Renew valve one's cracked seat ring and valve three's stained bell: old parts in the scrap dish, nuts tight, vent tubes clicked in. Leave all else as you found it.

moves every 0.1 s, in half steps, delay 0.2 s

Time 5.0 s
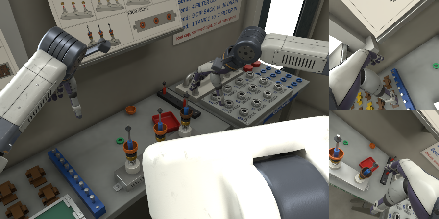C537 R532618421500600500433500574096t515488623i521606624m504606625r487607622l472604602e619570361 L434605392500600500567500426096t515512623i521394624m504394625r487393622l472396602e418588303

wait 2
Ri501500500r500489501l500498501
Ri502500500m501500500r500458494l502476507
Ri502500500m502500500r502437467l506446496
Rm502500500r503450448l507439468
Rl505462455
Rl501489465
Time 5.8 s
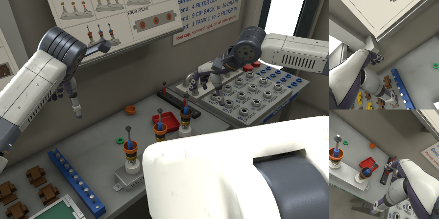C537 R532618421500600500433500574096t515488623i523605624m505606625r488550602l476562605e619570361 L434605392500600500567500426096t515512623i521394624m504394625r487393622l472396602e418588303

Rl500500486
Rr500501495l501500495
Rl501501496
Rl500501497 Li501500500r500511501l500502501
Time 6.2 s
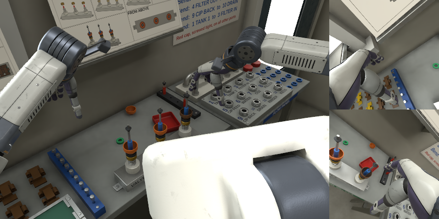C537 R532618421500600500433500574096t515488623i523606624m506606625r490540570l478538563e619570361 L434605392500600500567500426096t515512623i521394624m504394625r487393622l472396602e418588303

Rr500500499l500501499 Li502500500m501500500r500542494l502524507
Li502500500m502500500r502563467l506554496
Lr503550448l507561468
Lr502523457l505538455
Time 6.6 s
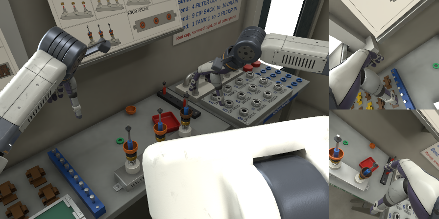C537 R532618421500600500433500574096t515488623i523606624m506606625r490541566l479539560e619570361 L434605392500600500567500426096t515512623i522395624m504394625r487410622l472403606e418588303

Ll501510466
Ll500499484
Lr500500498
Re505520509 Lr500499496l501500497
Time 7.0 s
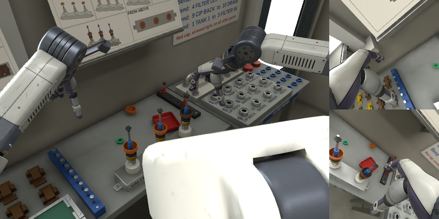C537 R532618421500600500433500574096t515488623i523606624m506606625r490541566l479539560e619570361 L434605392500600500567500426096t515512623i523394624m506394625r490461571l479462566e418588303

Re511550522
Re512572532 Lr500500498l500500499
Re509580535 Lr500500499
Re502580535
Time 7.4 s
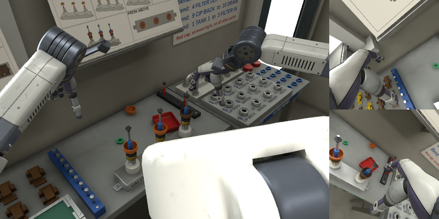C537 R531618421500600500433500574096t515488623i523606624m506606625r490541566l479539560e621578365 L434605392500600500567500426096t515512623i523394624m506394625r490460567l479461560e418588303

Re497576532
Re492570530
Re491562526
Re491546519
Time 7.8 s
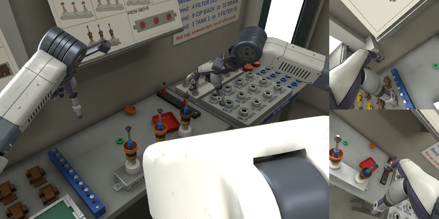C537 R531618421500600500433500574096t515488623i523606624m506606625r490541566l479539560e621594372 L434605392500600500567500426096t515512623i523394624m506394625r490460566l478461560e418588303

Re492530515
hold
Re497510505
hold
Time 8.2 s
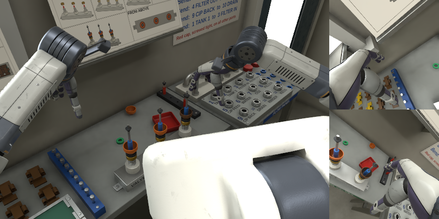C537 R531618421500600500433500574096t515488623i523606624m506606625r490541566l479539560e619601375 L434605392500600500567500426096t515512623i523394624m506394625r490460566l478461560e418588303

hold
hold
R499482498 L501498483500502500500t500492501i501511501m500508500
R496462495500498500500t500505501i500493501m500494500 L501496462500504500500t500488501i501515501m500512500
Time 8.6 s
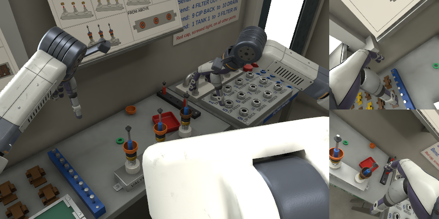C537 R531618421500600500433500574096t515488623i523606624m506606625r490541566l479539560e619601375 L434605392500600500567500426096t515512623i523394624m506394625r490460566l478461560e418588303

R480448483502492499500t500512501i500485501m500488500e450546549 L495494437500506500500t500487501i500513500m500512500e455486449
R461446468504484501500t500513501i501486501m500488500e428550560 L493494416500508500500t500488500i500511500m500512500e443486432
R437462446506474500500t500513500i501489500m500488500e422544560 L488492399500510500500t500487500i500510500m500512500e442494426
R423488432506466500500t500512500i500489500m500488500 L484494394499510498500t500494500i500505500m500511500e442510421
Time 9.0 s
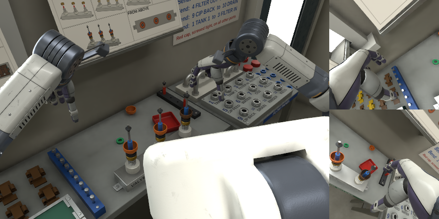C537 R530612420500600500431500573090t515493624i523597626m506600625r490541566l479539560e614607380 L434605385500600500565500424079t515501624i524409625m506405625r490460566l478461560e413588298

R414502426508462500500t500513500i500489500m500488500 L479496391498510499500t500495500i500504500m500505500e445512416
R414504426509462501500t500513500i500489500m500488500 L477496392498510499500t500496500e450500406
R414506424507462502500t500511500i500488500m500488500 L475498393498512501500t501481498i499510499m500508498r500499498l501499498e455492395
R416506423507464502500t500510500i500487500m500488500 L474500395500512500500t500495500i500503500m500504500r500500499l501500500e461502395
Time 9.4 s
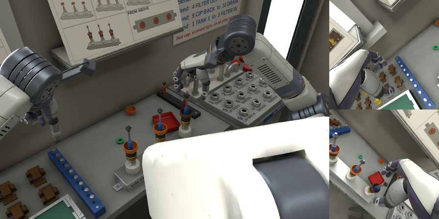C537 R513607406498600506415495553055t515512624i524580626m506583625r490541566l479539560e594615393 L430603361500600500559500419057t515490624i524418625m506418625r490460566l478461560e398588277

R414506426507464502500t500509500i500494500m500488500 L470500396499510498500t500503500i500498500m501500500r500500501e466518397
R413506426507462502500t500509500i500494500m500495500 L468504395498510499500r500500501e474520395
R413506426507462502500t500503500m500496500 L464506396498510499500
R416504425507462502500i500498500m500499500 L464506398500512500500m500499500
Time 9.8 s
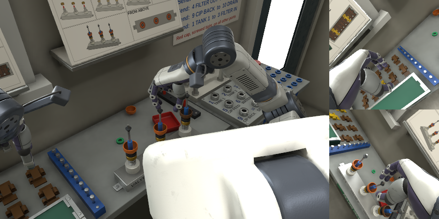C537 R495609390495599511404492528029t515524624i524568626m506568626r490541566l479539560e576618399 L424603339500600501553501415048t515484624i524421625m506421625r490460566l479461559e391591255

R416504425507464502500t501507498i499495498m500494498r500500499l500500499 L463508399500512500500
R416504425509464503500t500501500i500499500m500499500r500499500l500500499 L463512399498510501500
R415506428509462503500t500508498i500496499m500497499r500500499l500500499 L459514402498510499500
R418506429507462502500t499498501i500502501m500502501r500500501l500500501 L457514402499510498500
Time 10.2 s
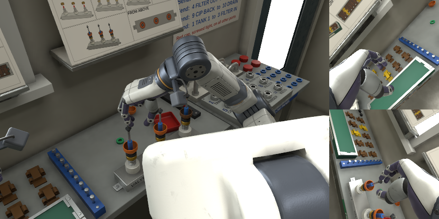C537 R479609377491599514401490504022t515528624i524564625m506565625r490540566l479539560e560619401 L418605320500600501547501412053t515487624i524419625m507419625r490460566l479461560e389595236

R421506432507466502500i500502500l500500501 L457516400500510500500
R431504438507470502500t500497501 L455516403500510500500
R450504453505476503500 L460516410500510500500
R468502472502484501500r500500499 L463514419500510500500
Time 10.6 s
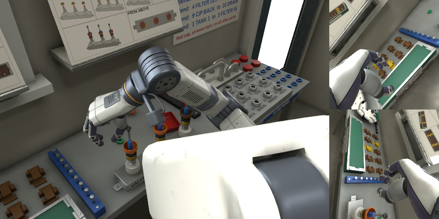C537 R462610362486598517403490478019t515530624i523564625m506564625r490540566l479539560e540619400 L409608300500600500540500408053t515487624i524419625m507419625r490460566l479461560e395601209

R484500488 L473510439498508501500
L481506460
L490504482
hold
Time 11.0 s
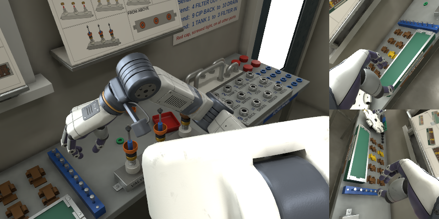C537 R454611355483597518407490466021t515529624i524565625m506565625r490540566l479539560e531618398 L401611282500600500533500406053t515487624i524419625m507419625r490460566l479461560e408604187

hold
hold
R500496500 L500494500
R500482500e500484500 L500482500e500482500
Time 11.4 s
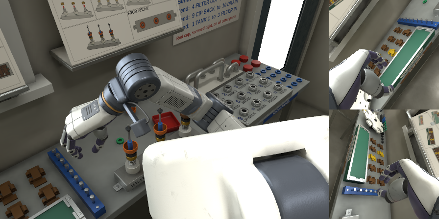C537 R454611355483597517407490466021t515529624i524565625m506565625r490540566l479539560e532618398 L400611281500600500533500406053t515487624i524419625m507419625r490460566l479461560e409604186

R500466500e500468500 L500468500e501466498
R502460499e500460500 L500460500e503456497
R502468499e502468499 L502466499e501464498
R500482500 L500482500e502480499
